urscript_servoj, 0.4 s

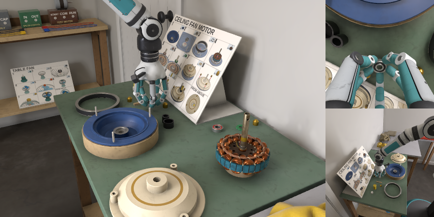R joints 10 45 91 0 45 -80, 638 -106 37, -1 0 -100, 34 94 0, 27, tips 0 -21 146, 20 -6 146, 12 17 146, -12 18 146, -21 -7 146. Torso joints 661. Base. Camera 192 -973 511, 44 77 -46, 87 -50 -1
servoj([0.1810, 0.7825, 1.5844, -0.0023, 0.7779, -1.4020])
rq_move(212)
set_thumb([0.000, -0.021, 0.146])
set_index([0.020, -0.006, 0.146])
set_middle([0.012, 0.017, 0.146])
set_ring([-0.012, 0.018, 0.146])
set_little([-0.021, -0.007, 0.146])
set_torso([0.661])
set_base([0.000, 0.000, 0.0000])

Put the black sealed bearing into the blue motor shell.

servoj([0.1971, 0.7334, 1.6240, -0.0029, 0.7884, -1.4002])
rq_move(236)
set_thumb([0.000, -0.015, 0.144])
set_index([0.011, -0.004, 0.143])
set_middle([0.008, 0.010, 0.142])
set_ring([-0.007, 0.010, 0.142])
set_little([-0.013, -0.004, 0.142])
